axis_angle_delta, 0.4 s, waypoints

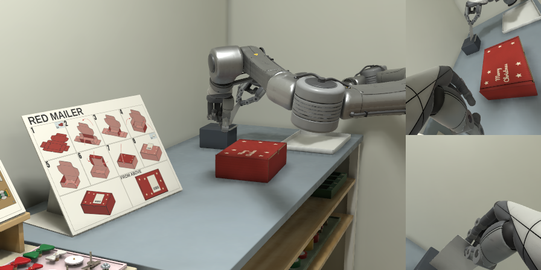R 747 -330 939, 70 -5 -71, 71 -5 70, 0, tips 17 41 133, 25 56 135, 7 55 135, -11 45 64. L 666 186 931, 0 -1 -100, -44 90 -1, 6, tips 17 -35 122, 19 -67 124, 7 -47 81, -11 -44 71. Camera 222 1728 1259, 30 -93 -21, -95 -31 0

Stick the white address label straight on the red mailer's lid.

right position: -0.3 0.9 0.3; rotation: 0.92 0.38 0.13 0.4; thumb: 0.0 0.3 -0.1; index: 0.0 -0.1 -0.1; middle: 0.0 -0.2 -0.1; ring: 0.0 -0.1 0.1
left position: 0.1 -0.3 0.0; rotation: 0.29 0.52 -0.80 0.4; gripper: 0.7; thumb: 0.0 0.0 0.0; index: 0.0 -0.1 0.0; middle: 0.0 0.0 0.0; ring: 0.0 0.0 0.0
